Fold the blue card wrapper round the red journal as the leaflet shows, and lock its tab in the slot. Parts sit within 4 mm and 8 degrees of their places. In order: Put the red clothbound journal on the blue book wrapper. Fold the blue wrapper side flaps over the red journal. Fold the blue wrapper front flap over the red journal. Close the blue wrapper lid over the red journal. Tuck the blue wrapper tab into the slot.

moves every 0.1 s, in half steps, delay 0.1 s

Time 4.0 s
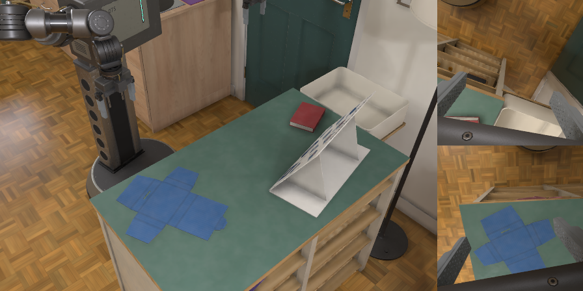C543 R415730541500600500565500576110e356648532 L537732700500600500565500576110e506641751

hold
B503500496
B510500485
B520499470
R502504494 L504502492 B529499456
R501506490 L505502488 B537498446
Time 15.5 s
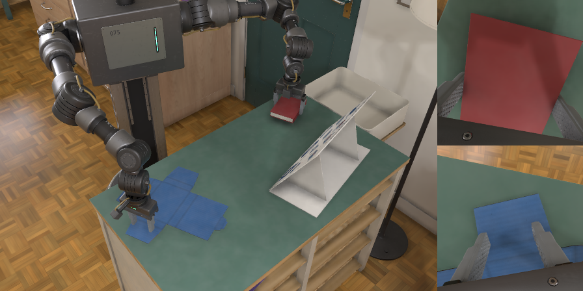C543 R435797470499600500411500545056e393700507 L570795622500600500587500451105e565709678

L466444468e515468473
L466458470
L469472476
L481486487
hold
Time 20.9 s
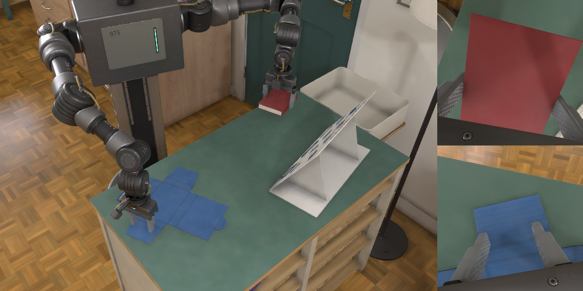C543 R435797470499600500411500545056e393700507 L557778608495600493586500449105e569696671

L494500500498496500500e498506504
Re502498500 L494500500e498506504
L492500502e498506502
L492500500e498504502
Re500500500 L492502502e498506502
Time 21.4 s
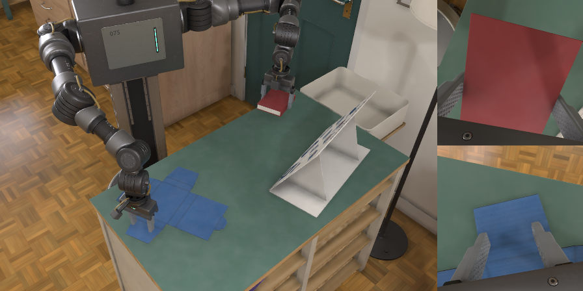C543 R435797470499600500411500545056e393699507 L555779609495600492587500450105e568698672

L494500500498498500500e498506502
Re502500500 L494498498e498506504
L494500500
L496500500
L496500500500500502500
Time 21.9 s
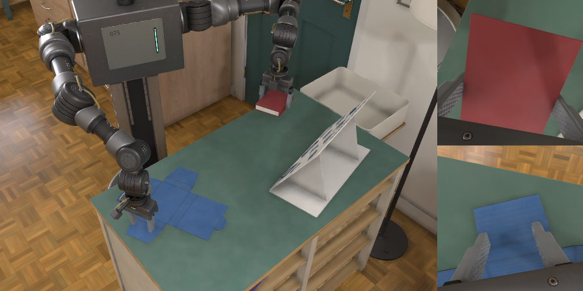C543 R435797470499600500411500545056e393699507 L554779609495599491587500451105e568699672

hold
hold
hold
hold
R498516502 L477500481
R498532502 L454502459
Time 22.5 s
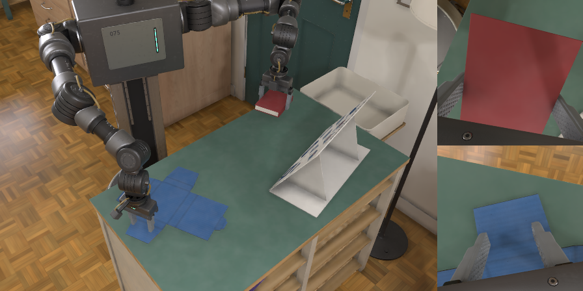C543 R435797470500600500411500545056e393699507 L553780608494599491587501451105e568699672

R498534500 L431504438502498498500
R498526500 L416506425
R497514512500494500500e490514497 L406508419502496500500
R494512528500490500500 L406508419502496500500
R494512540502486500500 L406506417504496500500
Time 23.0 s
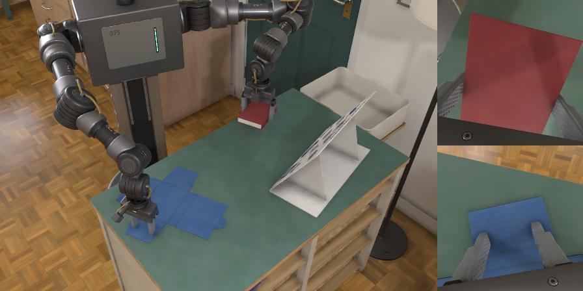C543 R435802472500600499410500543056e393704507 L533782590496600492589500454105e574696643

R494512546502484500500 L404506417502496500500e466486324
R493512548502484500500 L404506417502494500500e447472327
R496512544502486500500 L406506417502494498500e431476334
R496508528502492500500 L408508417504494498500e422492354
R497502514 L406510417504494500500e415504371
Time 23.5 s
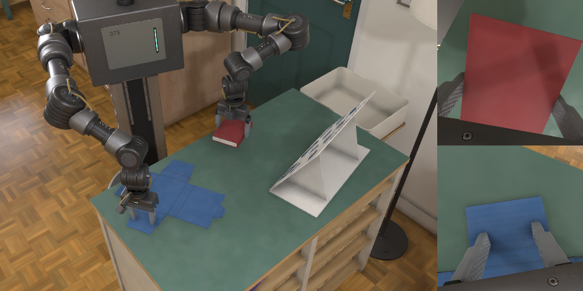C543 R434802481500600499405500531056e387701505 L508784569497600495591500458105e563692597

R494482500 L408512419502494500500e414506389
R487462487 L408512419502494498500e409504399
R468464464500502500500 L406512419502494498500
R453484447500504500500 L404514421502496498500
R453502445500504500500 L406514419500496498500
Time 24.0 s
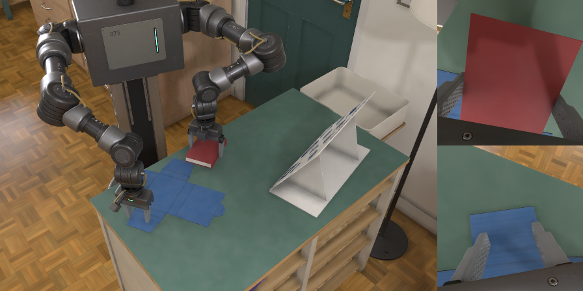C543 R429796477499600500405500531056e383697504 L483789547499600499593501463105e539694566

R466514458 L408514417500496500500
R483512479 L410516419502496500500e395512446
L410516419500496498500e386510452
L410514421e386514460
L416514427e395518472
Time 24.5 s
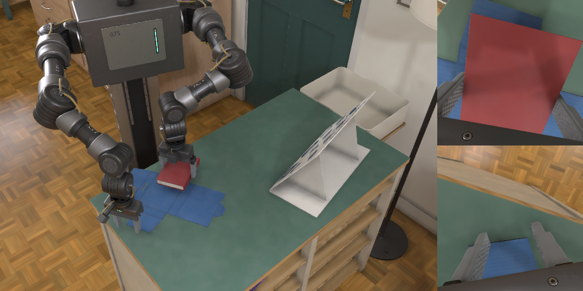C543 R423798470500600500405500533056e380699503 L458793525500600500594500467105e510698550

L433510440e413512481
L454508457500500500500e432504490
L477504475
hold
L502498500
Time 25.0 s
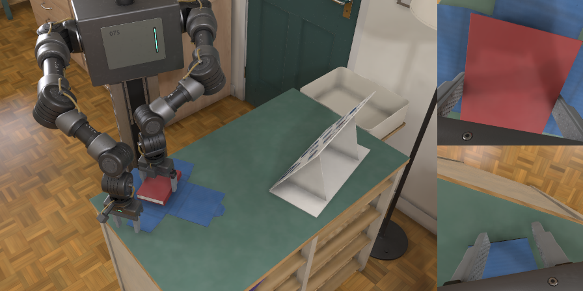C543 R423798470500600500405500533056e380699503 L445796513500600501594500467105e489701546

hold
hold
hold
R498498498500508500460 L508510494500506500500
R498498498500514500460 L515522489500512500500
R498500498500510500460 L515526491500510500500
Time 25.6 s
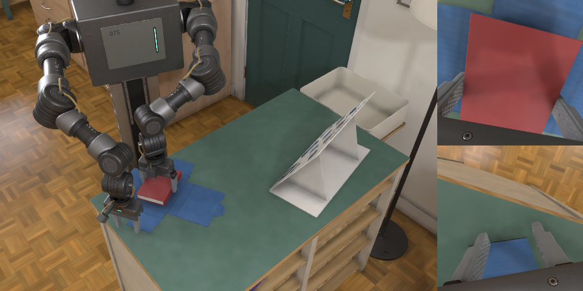C543 R423798470500600500406500535054e380699503 L445796512500600500594500465105e489702546

R500500500500504500461 L508520494
L504510498
hold
hold
R500500500
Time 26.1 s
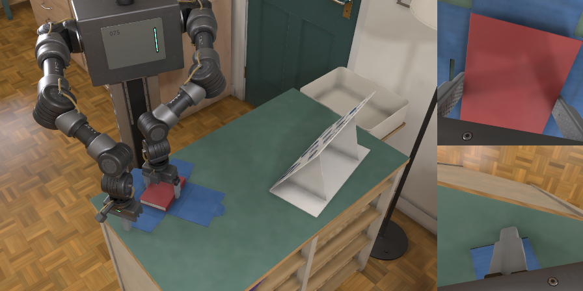C543 R423798469500600500408500539000e380699503 L448801511500600500592500461105e489704546

L500500500500500500510
hold
hold
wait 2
L500498500
L500492500
